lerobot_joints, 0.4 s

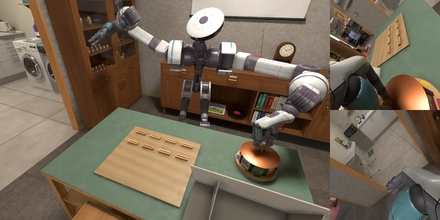R joints 79 119 -10 132 -108 99 0, 489 -608 462, 86 -35 -37, -49 -78 -40, 119, tips 21 -14 152, 30 130 154, 6 130 155. L joints 126 60 -85 90 112 -55 -60, 849 295 117, 35 0 -94, -20 98 -7, 4, tips 21 -38 153, 24 -71 154, 9 -55 79. Torso joints 274. Base. Camera 1464 -16 648, -83 -16 -53, -19 98 0
{"right_j1.pos": 79.3, "right_j2.pos": 119.1, "right_j3.pos": -10.2, "right_j4.pos": 131.9, "right_j5.pos": -108.4, "right_j6.pos": 98.7, "right_j7.pos": 0.2, "right_grip.pos": 100, "right_thumb_x.pos": 21.3, "right_thumb_y.pos": -13.6, "right_thumb_z.pos": 151.9, "right_index_x.pos": 29.9, "right_index_y.pos": 129.6, "right_index_z.pos": 153.6, "right_middle_x.pos": 5.7, "right_middle_y.pos": 130.2, "right_middle_z.pos": 154.5, "left_j1.pos": 126.5, "left_j2.pos": 59.7, "left_j3.pos": -84.9, "left_j4.pos": 90.5, "left_j5.pos": 111.6, "left_j6.pos": -54.9, "left_j7.pos": -59.9, "left_grip.pos": 4, "left_thumb_x.pos": 21.0, "left_thumb_y.pos": -38.1, "left_thumb_z.pos": 152.6, "left_index_x.pos": 24.3, "left_index_y.pos": -71.1, "left_index_z.pos": 154.4, "left_middle_x.pos": 8.5, "left_middle_y.pos": -54.9, "left_middle_z.pos": 78.9, "t1.pos": 274.1, "forward.pos": 0.0, "left.pos": 0.0, "turn_left.pos": 0.0}

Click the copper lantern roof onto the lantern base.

{"right_j1.pos": 78.5, "right_j2.pos": 119.0, "right_j3.pos": -9.7, "right_j4.pos": 131.7, "right_j5.pos": -108.5, "right_j6.pos": 98.7, "right_j7.pos": 0.3, "right_grip.pos": 100, "right_thumb_x.pos": 21.2, "right_thumb_y.pos": -13.5, "right_thumb_z.pos": 151.9, "right_index_x.pos": 30.0, "right_index_y.pos": 129.5, "right_index_z.pos": 153.6, "right_middle_x.pos": 5.7, "right_middle_y.pos": 130.2, "right_middle_z.pos": 154.5, "left_j1.pos": 125.1, "left_j2.pos": 59.0, "left_j3.pos": -84.9, "left_j4.pos": 89.3, "left_j5.pos": 111.6, "left_j6.pos": -54.2, "left_j7.pos": -60.9, "left_grip.pos": 0, "left_thumb_x.pos": 22.2, "left_thumb_y.pos": -48.2, "left_thumb_z.pos": 150.0, "left_index_x.pos": 26.2, "left_index_y.pos": -60.4, "left_index_z.pos": 150.5, "left_middle_x.pos": 8.5, "left_middle_y.pos": -55.0, "left_middle_z.pos": 78.9, "t1.pos": 273.9, "forward.pos": 0.0, "left.pos": -0.1, "turn_left.pos": 0.0}
